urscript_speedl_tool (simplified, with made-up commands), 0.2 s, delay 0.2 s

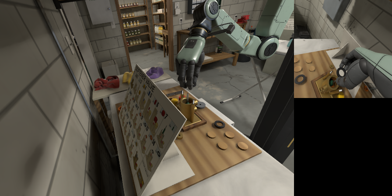R 143 258 473, -2 100 -3, -67 -3 -74, 35, tips 20 28 149, 31 82 150, 8 82 150, -14 52 67. Base. Camera 476, -7 55 83, 99 13 0

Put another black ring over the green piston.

speedl(in_tool([-0.007, 0.001, 0.091, 0.00, 0.00, 0.00]), a=5)
rq_move(210)
set_thumb([0.000, 0.000, 0.000])
set_index([0.000, 0.000, 0.000])
set_middle([0.000, 0.000, 0.000])
set_ring([0.000, 0.000, 0.000])
set_base([0.000, 0.000, 0.00])
